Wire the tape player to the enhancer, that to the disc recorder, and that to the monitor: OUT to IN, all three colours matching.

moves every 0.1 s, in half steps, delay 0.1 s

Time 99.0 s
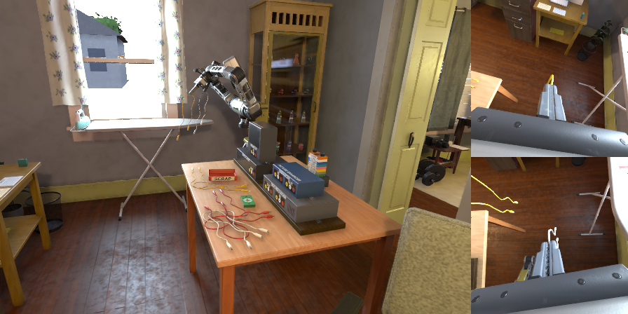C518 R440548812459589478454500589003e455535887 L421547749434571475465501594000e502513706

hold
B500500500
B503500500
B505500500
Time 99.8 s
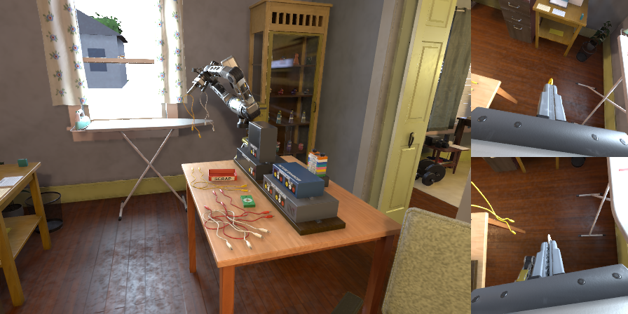C518 R438548812459588478454500589003e453535886 L420547749434571475465501594000e500513706

B509500499
B509500500
B509500499
B510500499
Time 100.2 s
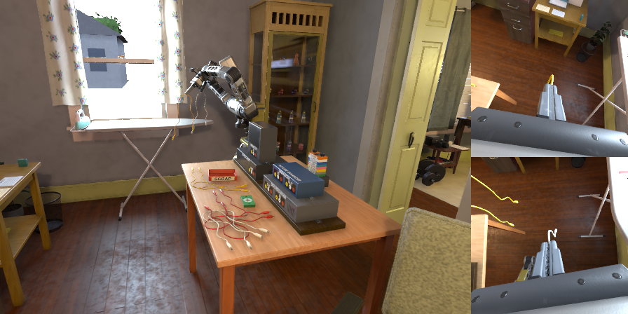C518 R435548811458588478454500589003e450535886 L416547748434571475465501594000e497513705

B511500499
B511500499
B511500499
B511500499
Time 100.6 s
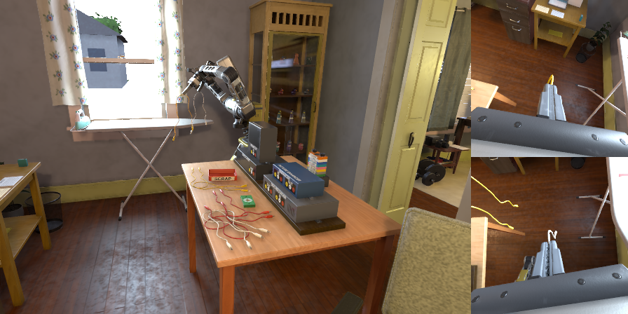C518 R430548810458588479455500589003e446535885 L411547747434571475465501594000e492513704

B511500499
B510500499
B510500499
B510500499
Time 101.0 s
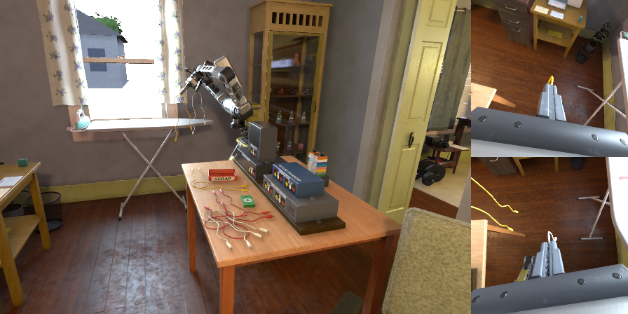C518 R426548809458588479455500589003e442535883 L407547746434571475466501594000e488513702

B510500500
B509500500
B508500499
B508500499
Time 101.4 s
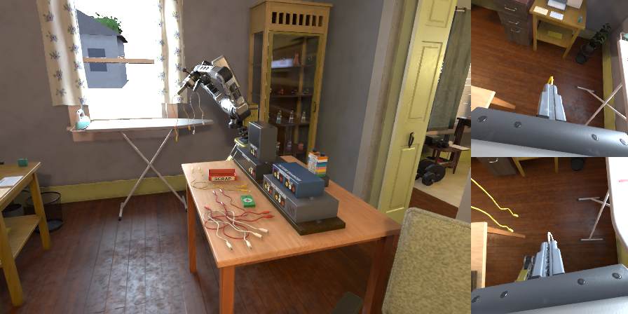C518 R422548808458588479455500589003e437535882 L403547745434571475466501594000e483513701

B507500499
B506500500
B505500500
B504500500
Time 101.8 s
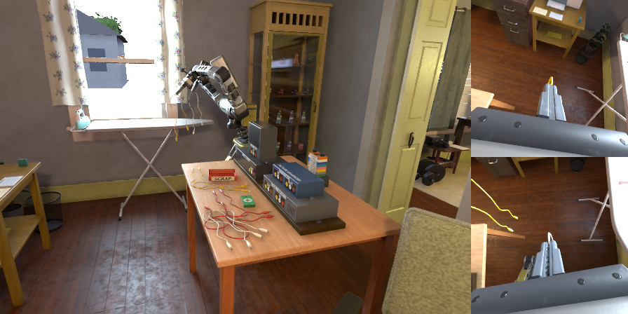C518 R420548807458588479455500589003e435535882 L400547744434571475466501594000e480513700

B503500499
B502500499
hold
hold
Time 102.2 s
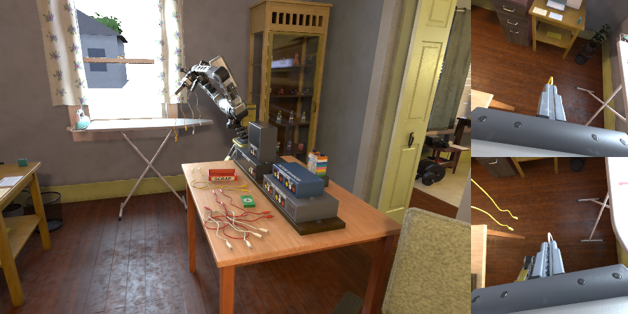C518 R419548807458588479455500590003e434535881 L399547744433571476466501594000e479513700

B501500500
hold
B501500500
B502500500
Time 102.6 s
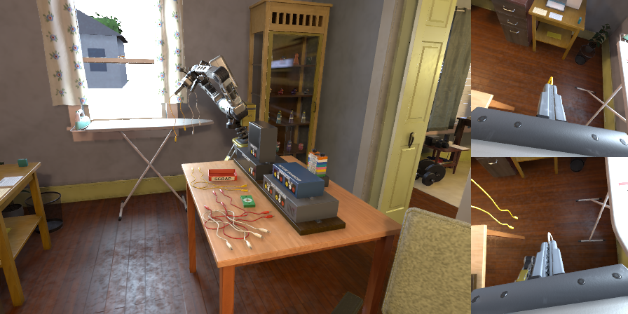C518 R418548807458588479455500590003e434535881 L399547744434571476466501594000e479513700

hold
B502500500
B503500500
B503500500
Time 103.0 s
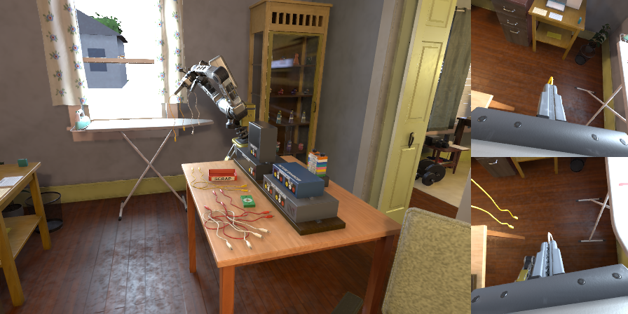C518 R417548807458588479455500590003e433535881 L398547744433570476466501594000e478513700

B503500500
B503500500
B504500500
B504500499
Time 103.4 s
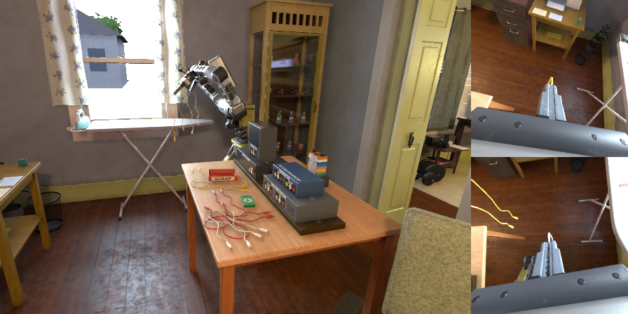C518 R416548806458588479455500590003e431535881 L396547743433571476466501594000e476513699

B505500499
B505500500
B505500500
B505500500
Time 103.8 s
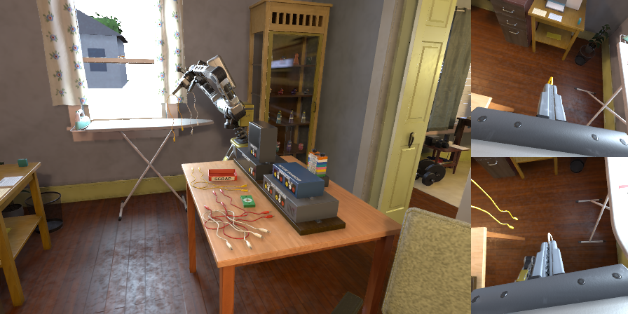C518 R414548806458588479456500590003e430535880 L395547743433571476466501594000e475513699

B505500499
B505500499
B505500499
B505500500
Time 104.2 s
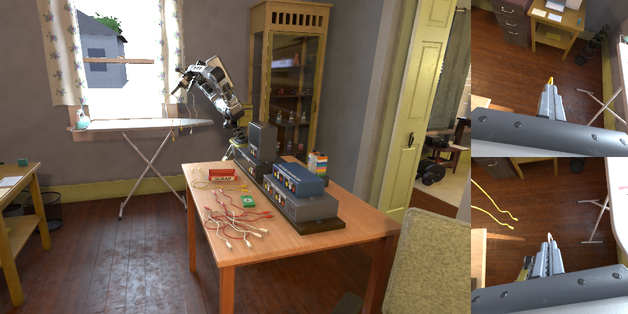C518 R412548805458588479456500590003e428535880 L392547743433571476467501594000e472513698

B505500500
B506500500
B506500499
B506500499
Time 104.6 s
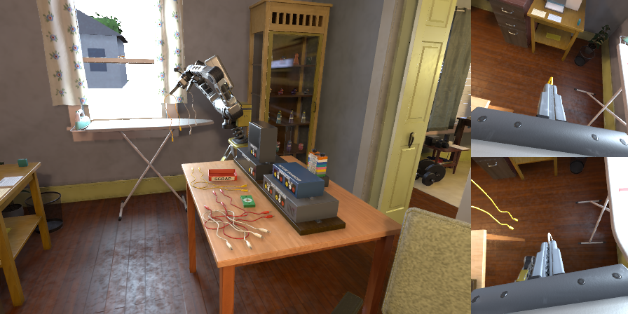C518 R410548805458588479456500590003e426535879 L390547742433571476467501594000e470513698

B505500500
B505500500
B505500500
B506500499
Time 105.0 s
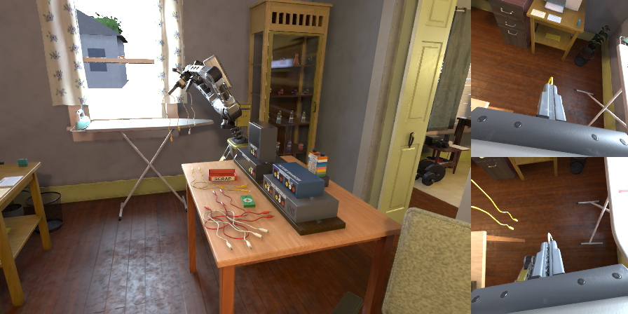C518 R408548804458588479456500590003e424535879 L388547742433571476467501594000e468513697

B505500499
B505500499
B505500500
B505500500
